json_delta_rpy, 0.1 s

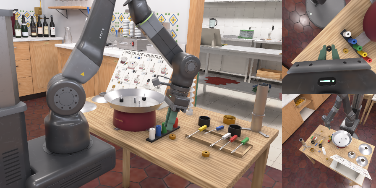R 329 -225 856, -17 13 -98, 62 78 0, 17. Base. Camera -366 -697 1219, 72 63 -29, 67 -75 3

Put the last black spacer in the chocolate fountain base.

{"arm": {"position": {"x": 5.9, "y": 18.0, "z": 11.3}, "rotation": {"roll": -0.2, "pitch": 0.0, "yaw": 3.3}, "grip": 0.00}}
